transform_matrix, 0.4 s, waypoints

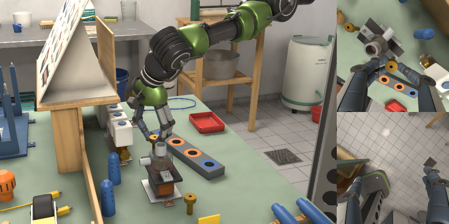R 327 -442 172, 16 -7 -99, -24 -97 3, 126, tips 0 -75 146, 12 74 147, -12 74 147. L 397 584 124, -9 1 -100, 95 -29 -9, 17, tips 0 16 145, 12 -18 147, -12 -18 146. Base. Camera 121 1376 548, 27 -88 -39, -96 -29 1
right matrix: 0.958 -0.238 0.159 0.327 -0.230 -0.971 -0.065 -0.442 0.170 0.026 -0.985 0.172; gripper: 0.126; thumb: 0.000 -0.075 0.146; index: 0.012 0.074 0.147; middle: -0.012 0.074 0.147
left matrix: 0.288 0.954 -0.087 0.397 0.958 -0.288 0.015 0.584 -0.011 -0.087 -0.996 0.124; gripper: 0.017; thumb: 0.000 0.016 0.145; index: 0.012 -0.018 0.147; middle: -0.012 -0.018 0.146
base: 0.000 0.000 0.000

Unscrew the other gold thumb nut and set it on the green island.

right matrix: 0.958 -0.238 0.160 0.327 -0.230 -0.971 -0.064 -0.442 0.171 0.025 -0.985 0.172
left matrix: -0.590 0.805 -0.062 0.397 0.808 0.587 -0.052 0.586 -0.005 -0.081 -0.997 0.128; gripper: 0.002; thumb: 0.000 -0.002 0.137; index: 0.012 -0.001 0.141; middle: -0.012 -0.004 0.141
base: 0.000 0.000 -0.001
